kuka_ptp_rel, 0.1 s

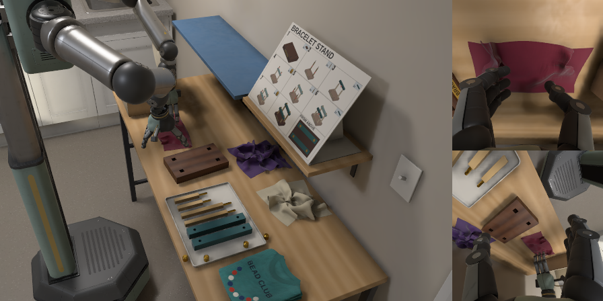R joints 86 69 -121 131 -48 -21 -11, 360 -247 206, 13 22 -97, -88 48 0, 126, tips 0 -76 145, 23 74 147, 0 74 147, -23 74 147. L joints 76 16 -120 85 -55 -11 63, 471 86 80, 0 0 -100, 10 99 0, 59, tips 0 39 145, 23 -37 147, 0 -38 147, -23 -37 146. Torso joints 938. Base. Camera 67 -1433 1113, 32 72 -61, 92 -39 3

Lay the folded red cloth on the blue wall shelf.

L: PTP_REL {A1 -0.21, A2 -0.11, A3 -0.06, A4 -0.50, A5 0.19, A6 0.09, A7 -0.31}
L: GRIP(59.3)
